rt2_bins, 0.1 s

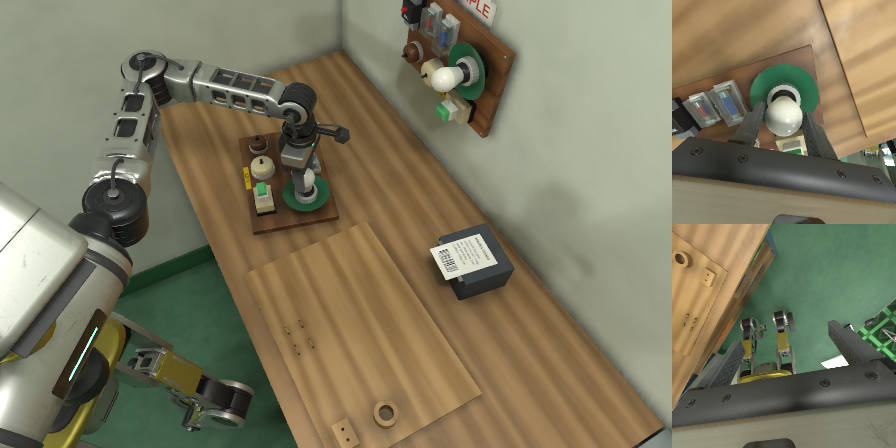R 352 -196 331, 0 0 -100, 0 -100 0, 110. L 268 519 103, 0 0 -100, -7 -100 0, 50. Base. Camera 499 -152 933, -13 55 -82, 98 22 -1

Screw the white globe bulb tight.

0 128 128 128 128 128 128 0 128 128 128 128 128 172 140 128 128 128
